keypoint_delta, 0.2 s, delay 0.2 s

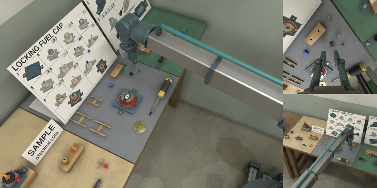R -45 765 688, 0 100 0, 92 0 38, 23. Base. Camera 828, 1 81 58, 100 -1 0

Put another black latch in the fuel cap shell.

R501528516505500493497500508
